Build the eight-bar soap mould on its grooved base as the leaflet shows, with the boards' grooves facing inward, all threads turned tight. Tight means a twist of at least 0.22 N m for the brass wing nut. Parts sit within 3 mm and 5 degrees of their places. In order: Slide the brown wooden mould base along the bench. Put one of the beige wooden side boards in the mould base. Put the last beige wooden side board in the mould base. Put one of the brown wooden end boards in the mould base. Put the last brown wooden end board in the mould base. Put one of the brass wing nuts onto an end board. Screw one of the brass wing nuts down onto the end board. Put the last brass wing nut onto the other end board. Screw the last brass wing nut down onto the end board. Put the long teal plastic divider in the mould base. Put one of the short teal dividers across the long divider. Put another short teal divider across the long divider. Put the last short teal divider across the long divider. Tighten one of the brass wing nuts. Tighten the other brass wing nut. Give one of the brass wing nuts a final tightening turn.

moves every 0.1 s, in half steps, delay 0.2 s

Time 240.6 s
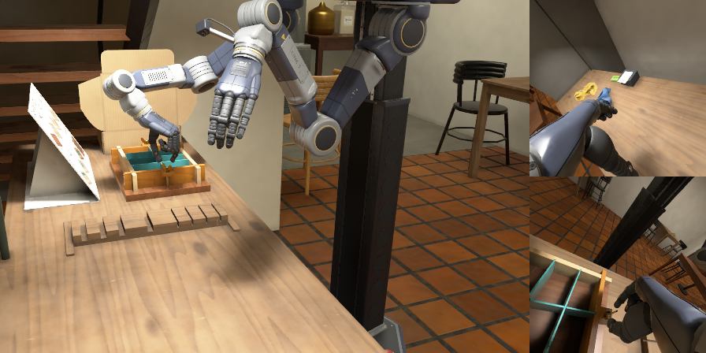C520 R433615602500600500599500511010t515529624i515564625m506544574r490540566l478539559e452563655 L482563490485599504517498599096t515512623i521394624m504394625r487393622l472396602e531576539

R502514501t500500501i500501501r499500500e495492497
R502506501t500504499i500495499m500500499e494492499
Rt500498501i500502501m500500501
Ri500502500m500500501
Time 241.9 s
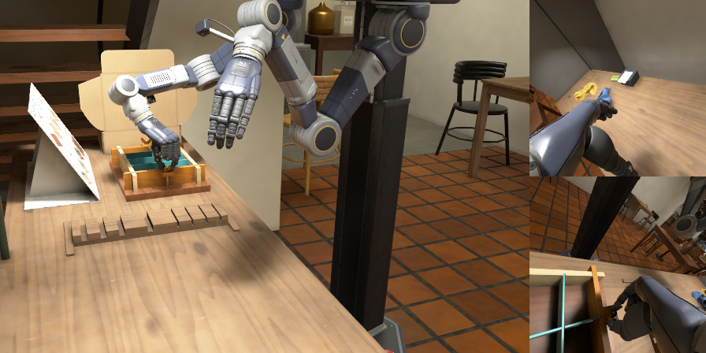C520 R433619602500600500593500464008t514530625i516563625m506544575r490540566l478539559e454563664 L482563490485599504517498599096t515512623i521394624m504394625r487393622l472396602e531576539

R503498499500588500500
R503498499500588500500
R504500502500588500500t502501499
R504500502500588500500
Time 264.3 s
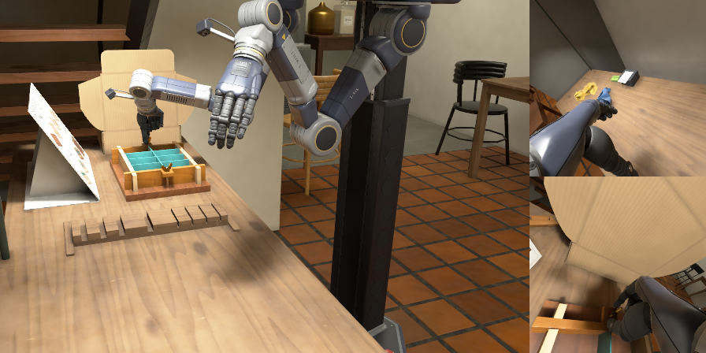C520 R404619668499600505494495600011t515528625i516565626m507544574r490540566l479539560e482589648 L482563490485599504517498599096t515512623i521394624m504394625r487393622l472396602e531576539

hold
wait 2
R504500502
hold
hold
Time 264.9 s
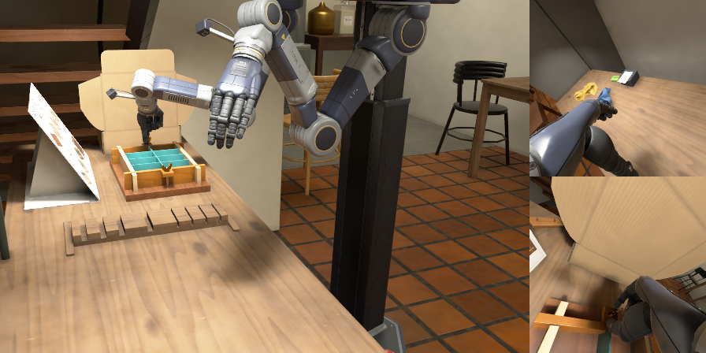C520 R404619668498600505492495600011t515528624i515565626m507544574r490540566l479539560e483589648 L482563490485599504517498599096t515512623i521394624m504394625r487393622l472396602e531576539

hold
R503474499
R504452497502496501500
R509444487504482505500
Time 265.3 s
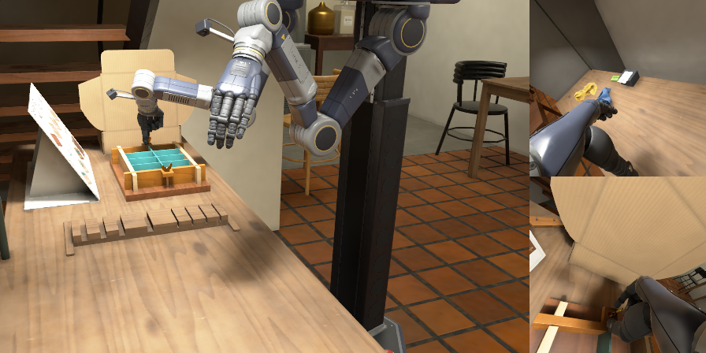C520 R404619668498600505492495600011t515528624i515565626m507544574r490540566l479539560e483589648 L482563490485599504517498599096t515512623i521394624m504394625r487393622l472396602e531576539

R514450474507468508500
R520468463511456513500
R524488461513450514500
R525498459512446516500
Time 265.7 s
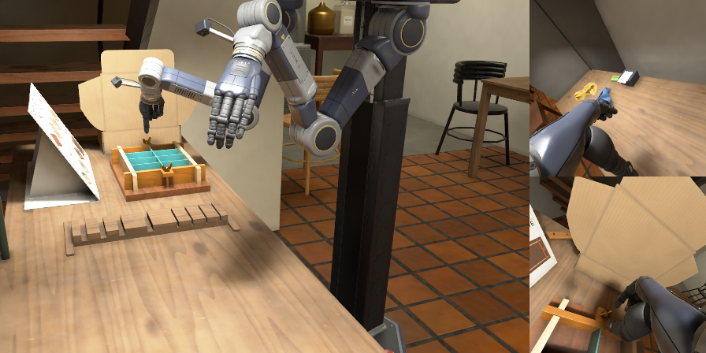C520 R406608664492599508476490597011t515528624i515565626m507544574r490540566l479539560e486590648 L482563490485599504517498599096t515512623i521394624m504394625r487393622l472396602e531576539

R523500458512446516500
R523500458512446516500
R524500461512446516500
R524500461512446516500
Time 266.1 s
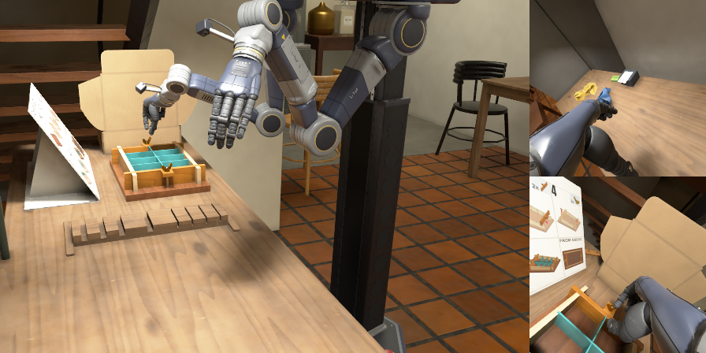C520 R410607655477597511441477578011t515528624i515565626m507544574r490540566l479539560e505595646 L482563490485599504517498599096t515512623i521394624m504394625r487393622l472396602e531576539

R522500460513446514500
R522502460512446511500
R522502460510444510500
R522500460511444508500
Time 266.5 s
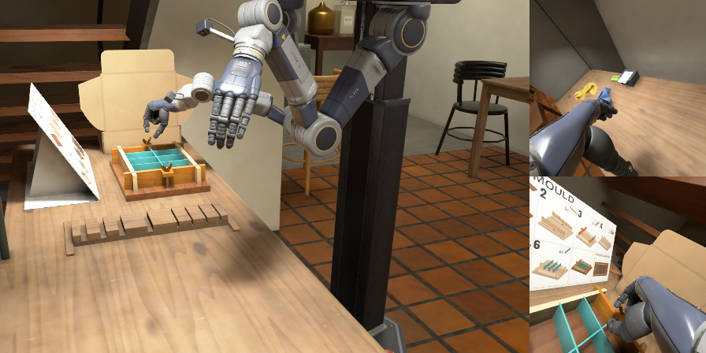C520 R414607646464593508418464545011t515528624i515565626m507544574r490540566l479539560e527594642 L482563490485599504517498599096t515512623i521394624m504394625r487393622l472396602e531576539

R521498461511444506500
R518500462511444504500
R518500462511444501500
R519498460512444500500
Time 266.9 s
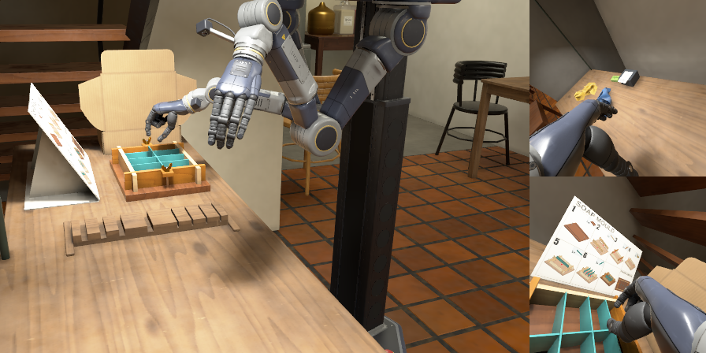C520 R418607637458591499409458505011t515528624i515565626m507544574r490540566l479539560e539591641 L482563490485599504517498599096t515512623i521394624m504394625r487393622l472396602e531576539

R518496459513442498500e479508509
R518498459512442495500
R518498459514444492500
R517498457515444490500
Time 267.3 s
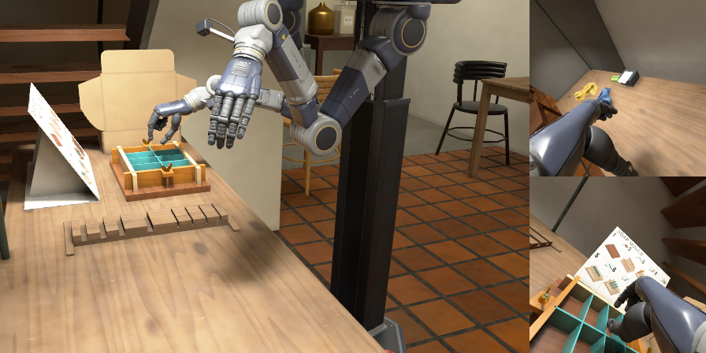C520 R422607628461592491416461463011t515528624i515565626m507544574r490540566l479539560e538591644 L482563490485599504517498599096t515512623i521394624m504394625r487393622l472396602e531576539

R516500459514444487500
R518500459515446485500
R518498459515446485500
R518498459515446485500
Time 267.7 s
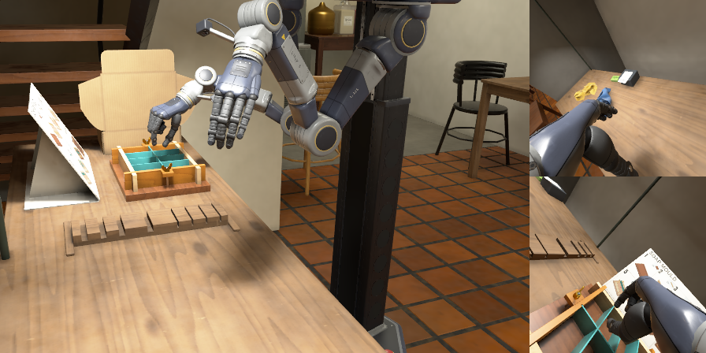C520 R426608618474596487436473428011t515528624i515565626m507544574r490540566l479539560e526594644 L482563490485599504517498599096t515512623i521394624m504394625r487393622l472396602e531576539

R515498460517448486500
R516498459517448486500
R518500459517448486500
R515502465514454487500
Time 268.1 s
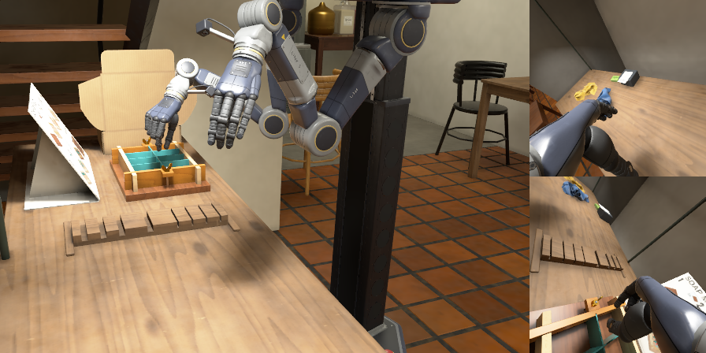C520 R429608609489599491469488406011t515528624i515565626m507544574r490540566l479539560e509595641 L482563490485599504517498599096t515512623i521394624m504394625r487393622l472396602e531576539

R511506472510464490500
R510518482507478492500
R507528492504488497500
R504520497
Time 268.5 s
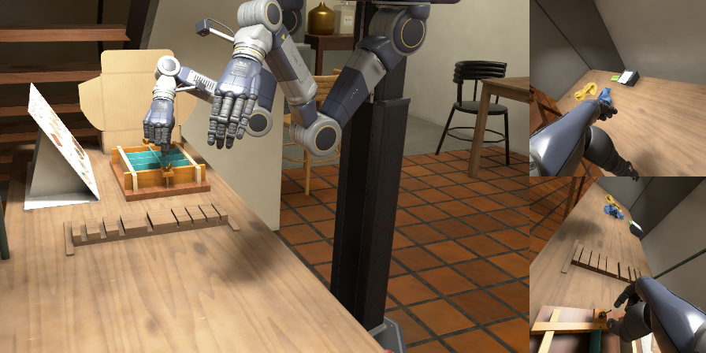C520 R432609602499600499499499400011t515528624i515565626m507544574r490540566l479539560e496594639 L482564490485599504517498599096t515512623i521394624m504394625r487393622l472396602e531576539

R503506499500500500500
hold
hold
hold
hold
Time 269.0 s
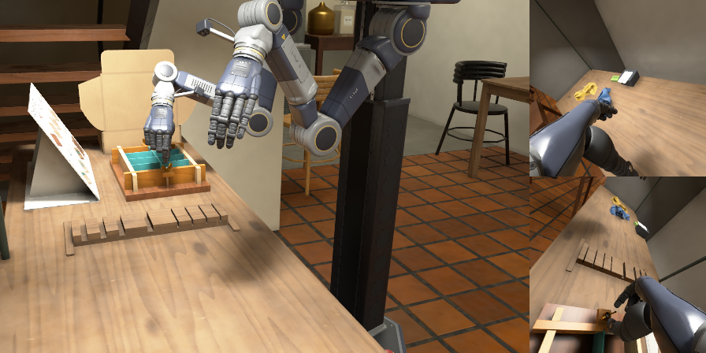C520 R433613602500600500502500400011t515528624i515565626m507544574r490540566l479539560e496594638 L482563490485599504517498599096t515512623i521394624m504394625r487393622l472396602e531576539

R500498500
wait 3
R502512501500492500500t500504499i500496499
R504524502500486500500t500508498i501492498m500500498r500501499l500501498
R504526502500490500500t500503499i501497499m499500500r500501500l500501500
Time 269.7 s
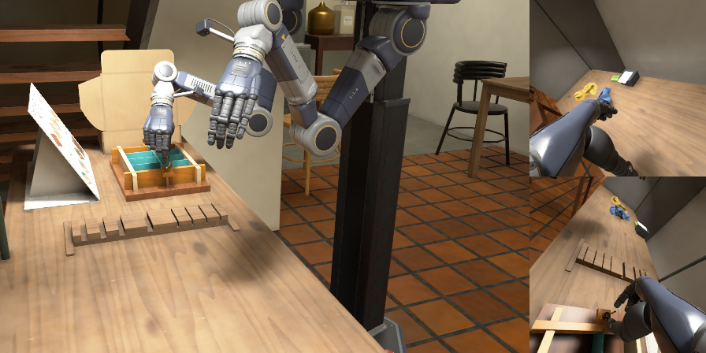C520 R433613602500600500502500400011t515528624i515565626m507544574r490540566l479539560e496593638 L482563490485599504517498599096t515512623i521394624m504394625r487393622l472396602e531576539

R504522502500496500500t500505499i501495499m500500499r500500499l501500499
R502514501t501509498i501492498m500500497r500500497l501500497
R502508501i501491497l501500497
Rt499494502i498507502m500500502r500500502l500500502
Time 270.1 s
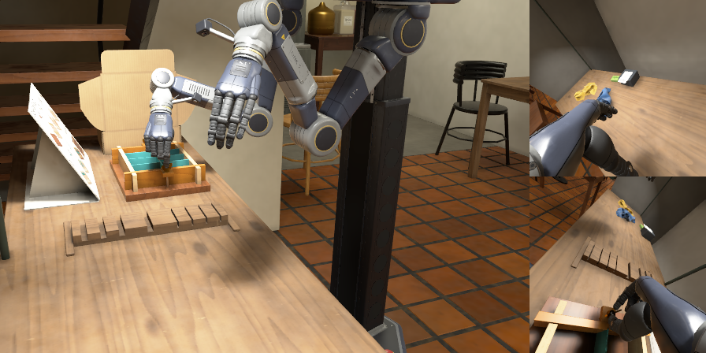C520 R433618602500600500509500400003t516534623i516559624m506544573r490541565l479539559e496594639 L482563490485599504517498599096t515512623i521394624m504394625r487393622l472396602e531576539

Rt500490503i498510503m500500502r500500502l500500502
Rt500489502i498512503m500500502r500500502l500500502
Rt500496500i498513503m500500502r500500501l500500501
Rt500501500i499506501
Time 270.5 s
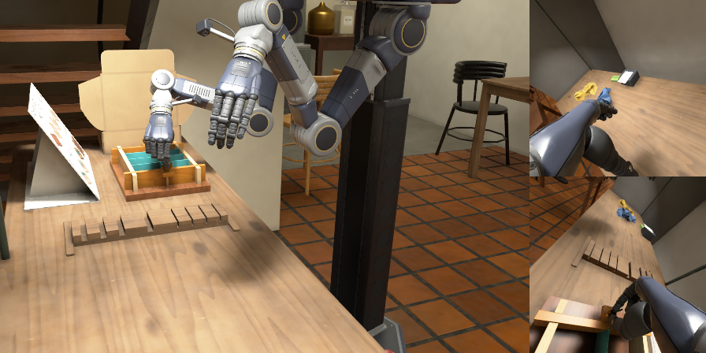C520 R433618602500600500509500400002t515533624i516556623m506544573r490540565l479539559e496594639 L482563490485599504517498599096t515512623i521394624m504394625r487393622l472396602e531576539

R503498499500504500500t500502500i500499500
R502498501500532500500i500496499
R502498501500560500500
R504498500499572502500
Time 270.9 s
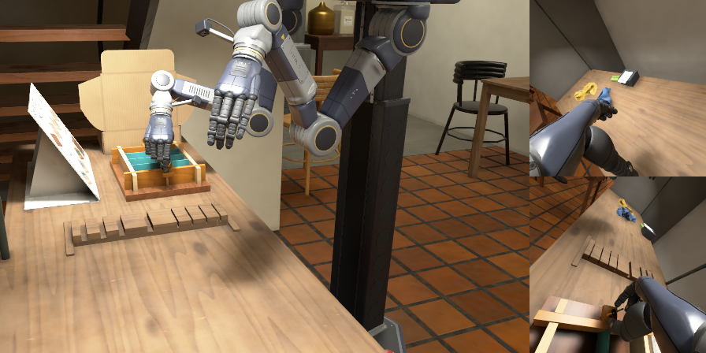C520 R433619602500600500508500400011t515530625i515567626m507544575r490540566l479539559e497594639 L482564490485599504517498599096t515512623i521394624m504394625r487393622l472396602e531576539

R504498500499576502500i500499500
R502498501500576500500
R499498502502576501500
R498498504502576501500t507502500i499498500
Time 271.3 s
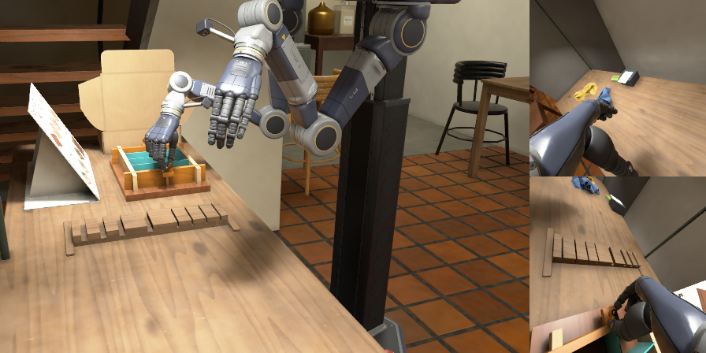C520 R433619602500600500459500409010t512529625i515565626m507544575r490540566l479539559e510595642 L482563490485599504517498599096t515512623i521394624m504394625r487393622l472396602e531576539

R497498505499572502500t510504500
R497498505499546502500t512504500
Rt514505500i498498499
Rt516506500i497498499
